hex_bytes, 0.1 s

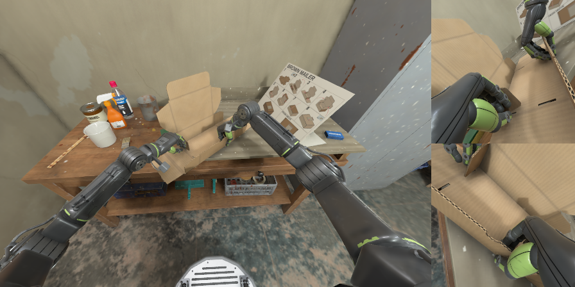R 48 485 507, 8 99 -6, -75 10 66, 0, tips 16 37 123, 20 50 124, 5 50 123, -12 47 120, -27 50 110. L -154 466 456, 26 85 45, -42 52 -74, 4, tips 15 -37 124, 22 -57 126, 4 -55 125, -13 -57 121, -28 -59 109. Base. Head -2 44. Camera 582, 0 69 72, 100 0 0

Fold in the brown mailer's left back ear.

800800800800800800FFF80080080080080080080080080080080080080080080083A7BF83E7FF784742F4E800800800800800800800800800800800800800800800800800800800800
